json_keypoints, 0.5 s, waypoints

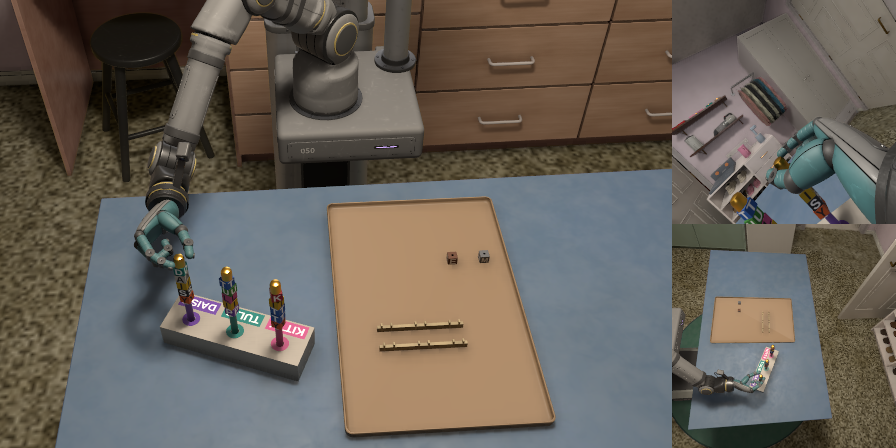R 607 -245 1020, 81 59 -3, 59 -81 1, 10, tips 13 24 104, 13 56 105, 6 36 58. Base. Camera 1371 -81 1852, -70 5 -71, 8 100 0
{"arm": {"points": [509.9, -315.3, 1023.8, 598.3, -232.8, 1019.7, 615.7, -256.9, 1020.1], "thumb": [12.6, 23.6, 103.9], "index": [13.0, 55.5, 105.4], "middle": [5.8, 36.5, 57.6]}, "base": [0.0, 0.0, 0.000]}

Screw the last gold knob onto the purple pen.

{"arm": {"points": [549.0, -353.8, 1019.7, 591.4, -240.7, 1013.4, 618.1, -254.7, 1013.3], "thumb": [12.6, 22.6, 104.9], "index": [13.0, 55.0, 105.3], "middle": [5.6, 36.5, 60.6]}, "base": [-0.1, -0.1, 0.000]}
